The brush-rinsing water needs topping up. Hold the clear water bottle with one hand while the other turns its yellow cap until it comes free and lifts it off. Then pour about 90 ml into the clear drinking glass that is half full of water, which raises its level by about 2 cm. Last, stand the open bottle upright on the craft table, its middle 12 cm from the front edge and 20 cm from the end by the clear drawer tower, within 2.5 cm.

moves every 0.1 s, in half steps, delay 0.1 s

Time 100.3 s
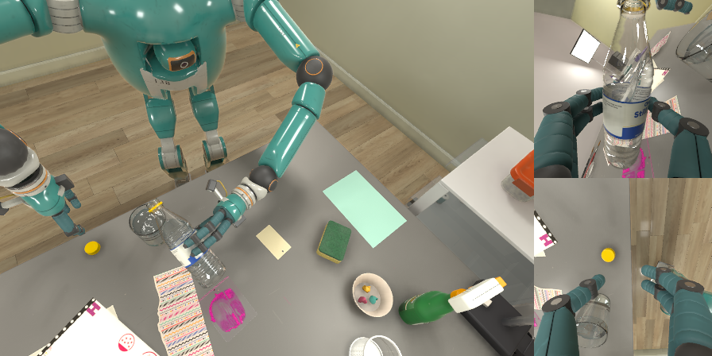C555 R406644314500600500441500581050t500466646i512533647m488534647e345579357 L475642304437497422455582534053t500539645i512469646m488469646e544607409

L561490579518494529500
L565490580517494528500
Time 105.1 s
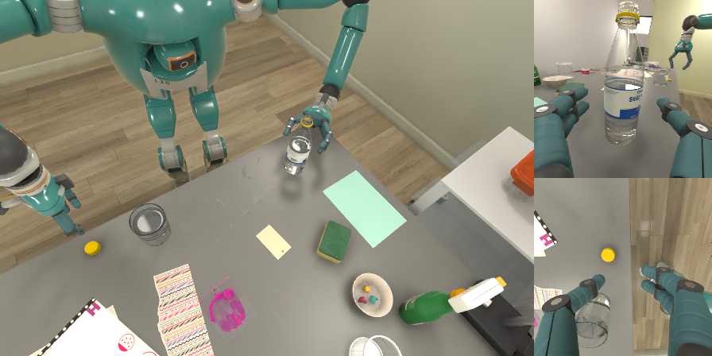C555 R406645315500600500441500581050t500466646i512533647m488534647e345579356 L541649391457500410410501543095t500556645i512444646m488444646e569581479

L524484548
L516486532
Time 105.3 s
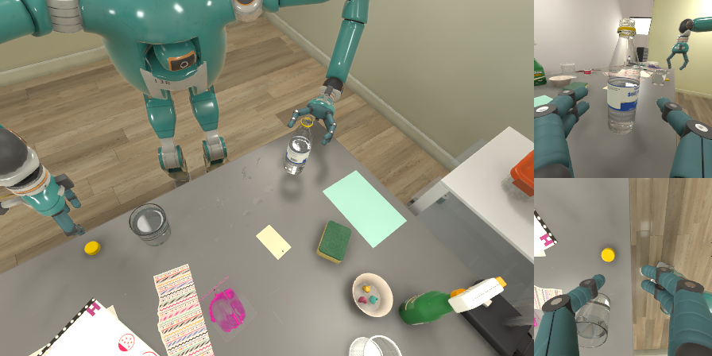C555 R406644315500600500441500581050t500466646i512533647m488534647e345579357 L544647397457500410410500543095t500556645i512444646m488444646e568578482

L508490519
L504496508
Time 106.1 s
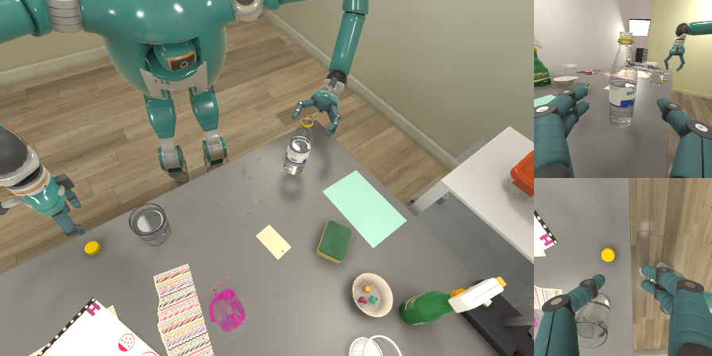C555 R406644315500600500441500581050t500466646i512533647m488534647e345579357 L546645401457499410410501543095t500556645i512444646m488444646e567577484

hold
hold
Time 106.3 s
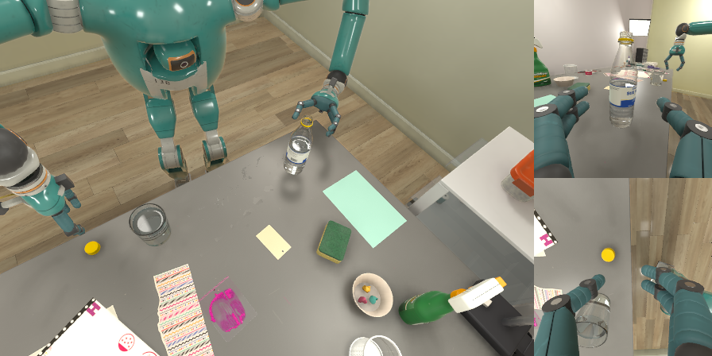C555 R406644315500600500441500581050t500466646i512533647m488534647e345579357 L546645401457499410410500543095t500556645i512444646m488444646e567577483

hold
hold
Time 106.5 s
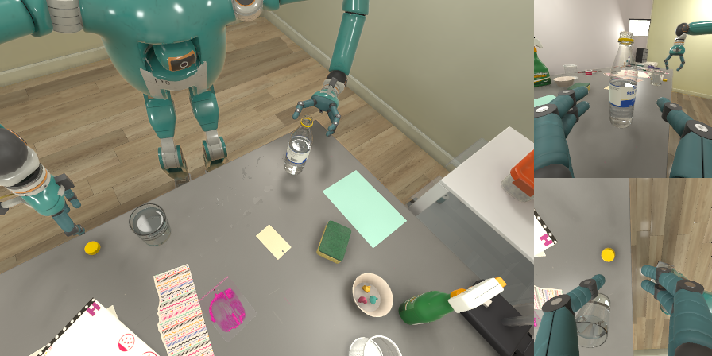C555 R406644315500600500441500581050t500466646i512533647m488534647e345579357 L546645401457499410410500543095t500556645i512444646m488444646e567577483

hold
hold
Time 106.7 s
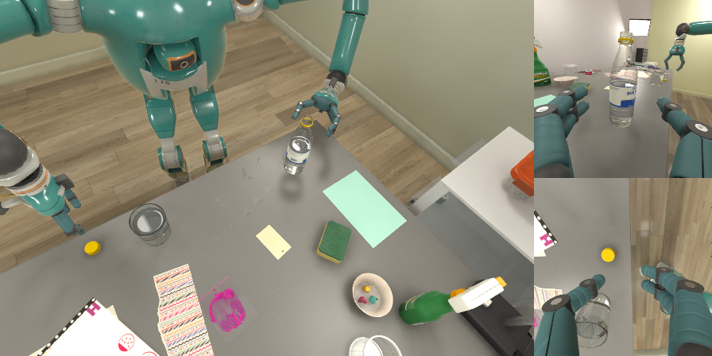C555 R406644315500600500441500581050t500466646i512533647m488534647e345579357 L546645401457499410410500543095t500556645i512444646m488444646e567577483

hold
hold
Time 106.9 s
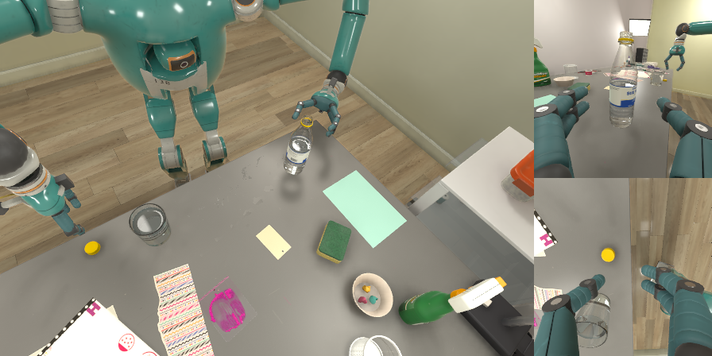C555 R406644315500600500441500581050t500466646i512533647m488534647e345579357 L546645401457499410410500543095t500556645i512444646m488444646e567577483

hold
hold
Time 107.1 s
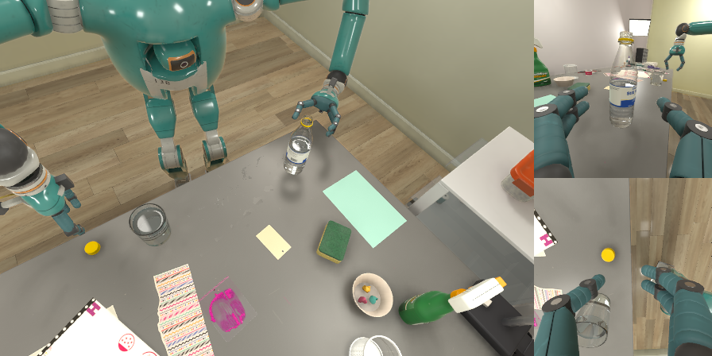C555 R406644315500600500441500581050t500466646i512533647m488534647e345579356 L546645401457499410410500543095t500556645i512444646m488444646e567577483

done
